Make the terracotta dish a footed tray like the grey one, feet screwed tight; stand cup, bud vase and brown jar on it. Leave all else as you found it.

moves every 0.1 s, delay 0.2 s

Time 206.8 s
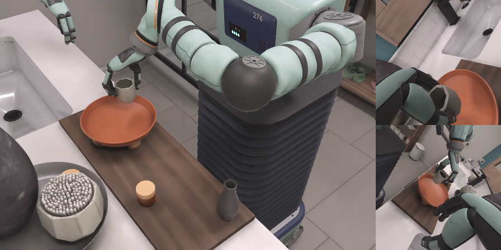C543 R423628474500600500556500417040t513513604i518566605m503566605e451571549 L464642435500600500593500536040t513488604i518436605m503435605e528598382

L501509499t501482497
L502502500
hold
hold
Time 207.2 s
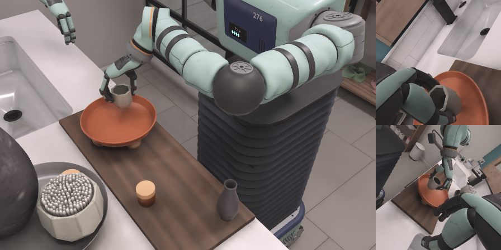C543 R423628473500600500556500417040t513513604i518566605m503566605e451571549 L462648436500600500593500536040t513488604i518436605m503435606e528602383

hold
hold
L502498498
hold
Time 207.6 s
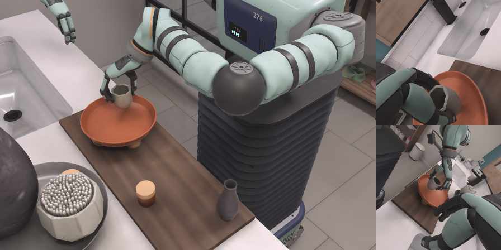C543 R423628474500600500556500417040t513513604i518566605m503566605e451571549 L463648436500600500593500536040t513488604i518436605m503435606e528602383

Lt501483497m501508498
hold
hold
L505503500
L508508500
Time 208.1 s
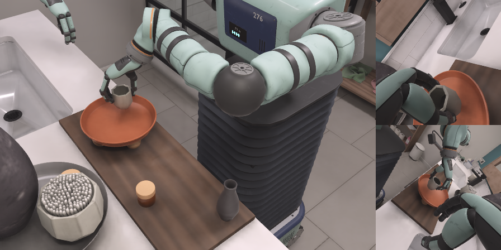C543 R423628474500600500556500417040t513513604i518566605m503566605e451571549 L463648436500600500593500536040t513488604i518436605m504435605e528602382

L507509500
L504508500
L502506500
L501503500
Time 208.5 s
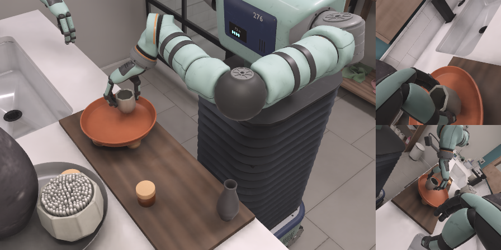C543 R423628474500600500556500417040t513513604i518566605m503566605e451571549 L465653436500600500593500536040t513488604i518436605m504435605e528605381

L501501500
L502500500t501487498i499507499m500506499
Lt500496500i500502500m500502500
Lt500501500i500499500m500499500
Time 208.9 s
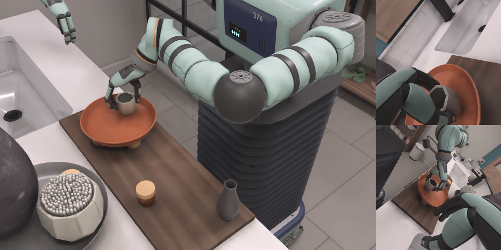C543 R423628474500600500556500417040t513513604i518566605m503566605e451571549 L465654436500600500593500536041t513488604i518436605m504435605e528606382

Lt500501500i500499500m500499500
L501499499t500501500i500498500m500498500
Lt500502500i500498500m500497500
Lt500505500i500494500m500494500
Lt500508500i500490500m500491500
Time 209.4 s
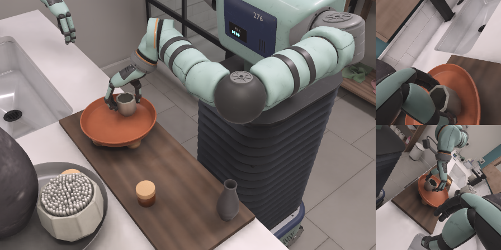C543 R423628474500600500556500417040t513513604i518566605m503566605e451571549 L465654436500600500593500536047t513492605i518433605m503432606e529606381

Lt500506500
hold
hold
hold
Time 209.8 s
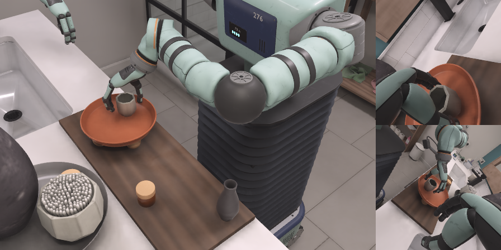C543 R423628474500600500556500417040t513513604i518566605m503566605e451571549 L465654436500600500593500536062t513498605i518424605m503424606e528606381

L502497500
L502494500t500497500i499503500m500503500
L502486500t500495500i499505500m500505500
L504478497i500505500
L514477486t500496500i500505500m500505500
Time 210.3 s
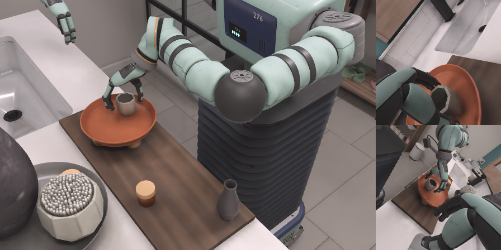C543 R423628474500600500556500417040t513513604i518566605m503566605e451571549 L465651436500600500593500536057t513496605i518426605m503426606e529604381

L524481474t500496500
L531487465t500498500m500501499
L535492461t500491499i500506499m500503499e540502468
L536495460t500499500i500501500m500501500
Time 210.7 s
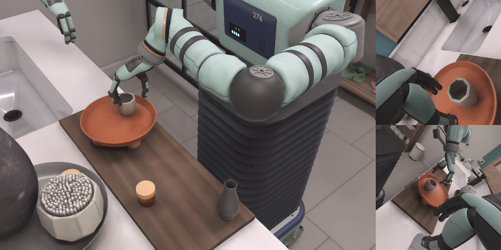C543 R423628474500600500556500417040t513513604i518566605m503566605e451571549 L475643424499600500593501536048t513492605i518431605m504430605e539598372

L536496460t500492500i500505500m500503500
L536496460t499502500i500497500m500499500
L536496460m500499500
L536496460i500497500
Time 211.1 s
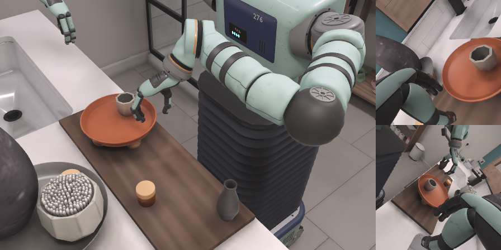C543 R423628474501600500556500417040t513513604i518566605m503566605e451572549 L489642408499600500593501536040t513486605i518435605m504432605e561599360

L536496460t500502500
L535496460
L535495461
L535495461
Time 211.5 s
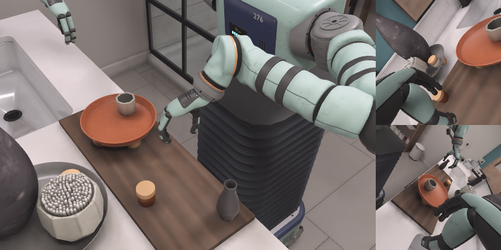C543 R424628474500600500556500417040t513513604i518566605m503566605e451572549 L504641391499600500593501536046t512490604i518432605m504431605e588597356

L534496462
L531496465
L527496469
L521497476
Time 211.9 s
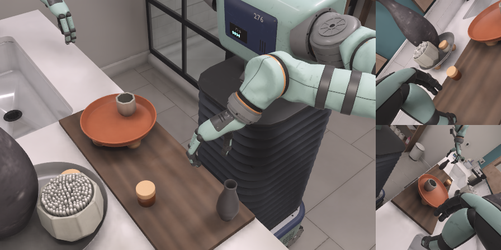C543 R424628474500600500556500417040t513513604i518566605m503566605e451572549 L519639374499600500593501536046t513490604i518432605m504431605e613591363

L516497483
L509498491
hold
hold
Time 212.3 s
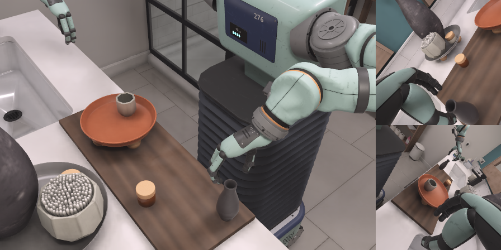C543 R424628473500600500556500417040t513513604i518566605m503566605e451572549 L526639366499600500593501536046t513490604i518432605m504431605e622586368

hold
hold
hold
L500499503
hold
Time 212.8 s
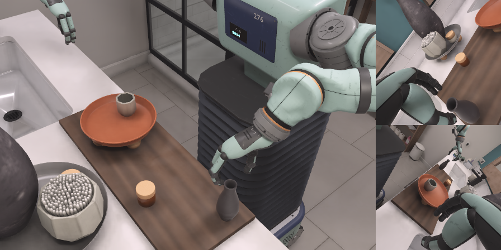C543 R424628473500600500556500417040t513513604i518566605m503566605e451572549 L526639366500600500593500536046t513490604i518432605m504431605e622586368

hold
hold
L500507499
L499515498
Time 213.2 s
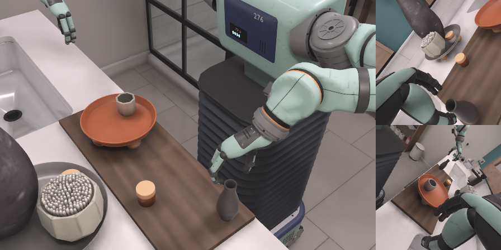C543 R424628473500600500556500417040t513513604i518566605m503566605e451572549 L526639366500600500593500536046t513490604i518432605m504431605e622586368

L499519498
L499520499t500497500i500503500m500503500
L500518500t500491500i500508500m500508500
L501513501t500488500i500512500m500512500
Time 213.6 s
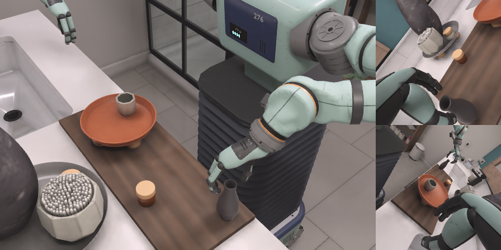C543 R424628473500600500556500417040t513513604i518566605m503566605e451572549 L525648365500600500593500536043t513489604i518433605m504433605e620589366

L501507501t500489500i500512500m500512500
Lt500490500i500512500m500512500
Lt500501500i500505500m500505500
Lt500500499i500502500m500501500
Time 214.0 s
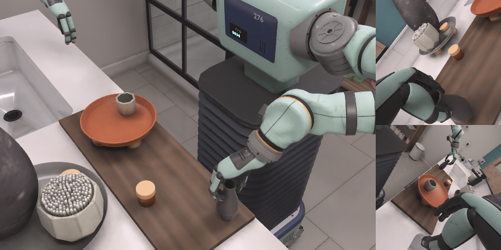C543 R424628474500600500556500417040t513513604i518566605m503566605e451572549 L525651365499600500593500536020t512479605i518445606m503446606e619591365

Lt501491498i500505498m500501499
Lt502482495i500509497m500503498
L501497501t502477493i499513495m500506497
L500488502t502479493
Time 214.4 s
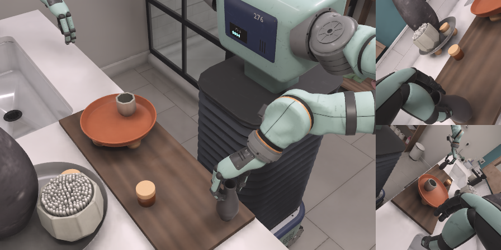C543 R423628473500600500556500417040t513513604i518566605m503566605e451572549 L525651365500600500593500536019t512478604i518446605m503447605e619591365

L497478504i499514495m500507498
L486476513
L473479523
L465483530
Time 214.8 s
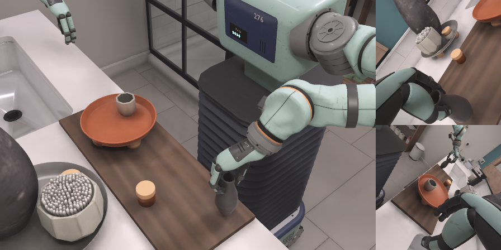C543 R424628474500600500556500417040t513513604i518566605m503566605e451572549 L522644368500600500593500536018t512477604i518446605m503447605e617590364

L461487533
L460488533e440510488
L461488534e440503494
L462488534e442501499
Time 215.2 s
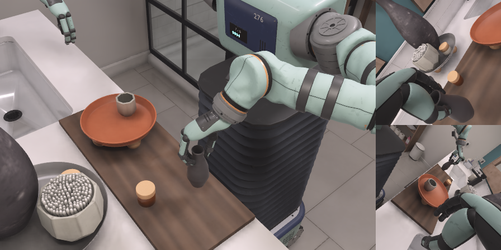C543 R423628473500600500556500417040t513513604i518566605m503566605e451571549 L505639381500600500593500536017t512477604i518446605m503447605e594597356

L462488534e441500505
L462487534
L462488533
L462488533
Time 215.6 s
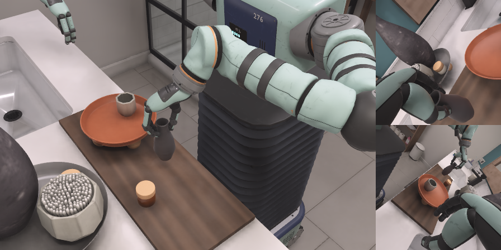C543 R423628474500600500556500417040t513513604i518566605m503566605e451572549 L487634396500600500593500536017t512477604i518446605m503447605e568596358

L462488533
L462488533
L462487532
L463488531
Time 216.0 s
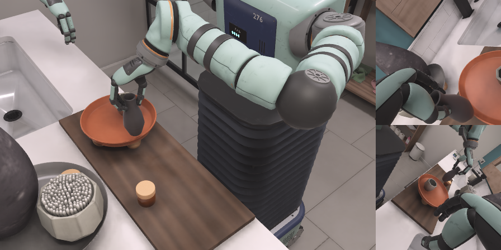C543 R423628474500600500556500417040t513513604i518566605m503566605e451572549 L469629411500600500593500536017t512477604i518446605m503447605e546592368

L464491530
L472502524
L481513516
L491518507
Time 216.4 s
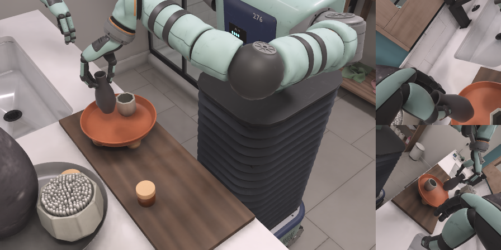C543 R423628474500600500556500417040t513513604i518566605m503566605e451571549 L453627423501600500593500536017t512477604i518446605m503447605e530590381

L499517501
L502509499
hold
hold
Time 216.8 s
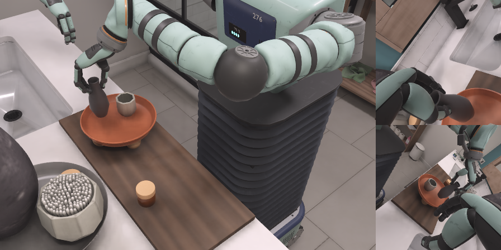C543 R423628473500600500556500417040t513513604i518566605m503566605e451571549 L450634425500600500593500536017t512477604i518446605m503447605e528595383

hold
hold
hold
L502499498
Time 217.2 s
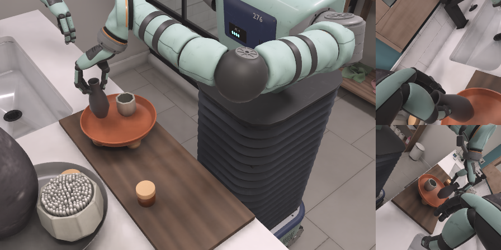C543 R423628474500600500556500417040t513513604i518566605m503566605e451572549 L450634426500600500593500536017t512477604i518446605m503447605e528595383

hold
L502498499t503481494i499515495m501507497
hold
hold
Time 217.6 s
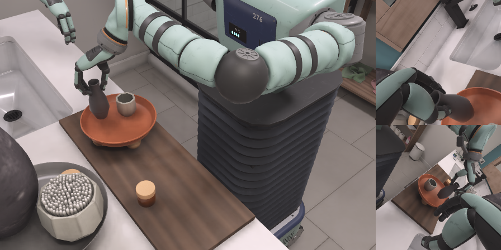C543 R423628474500600500556500417040t513513604i518566605m503566605e451572549 L450634425500600500593500536017t512477604i518446606m503447605e528595383

L505503502
L508508503
L507510502
L504508501
L502506500
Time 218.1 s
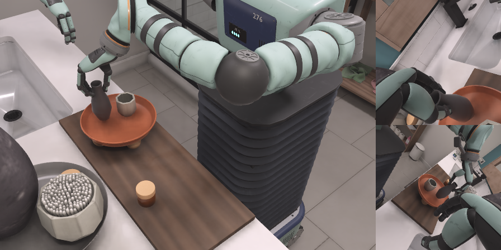C543 R423628474500600500556500417040t513513604i518566605m503566605e451572549 L452637426500600500593500536018t513477604i518446606m503447605e529597382

L501503500
L501501500
L502500500t502485496i499511496m500505497
Lt500495499i500504499m500502499
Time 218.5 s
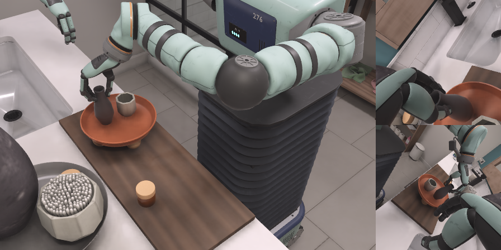C543 R423628474500600500556500417040t513513604i518566605m503566605e451572549 L452640426500600500593500536018t513477604i518447606m503448605e529598382

Lt499500500i500499500m500499500
Lt500501500i500498500m500498501
Lt500501500i500498500m500497501
Lt500502500i500498500m500497500
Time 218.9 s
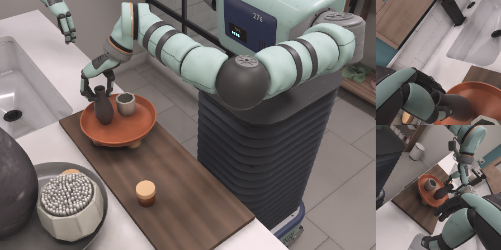C543 R423628474500600500556500417040t513513604i518566605m503566605e451572549 L452640426500600500593500536020t513479605i518445606m503447605e529598382

Lt500505500i500494500m500493500
Lt500511500i500489500m500488500
Lt500509500m500490500
Lt500504500i500495500
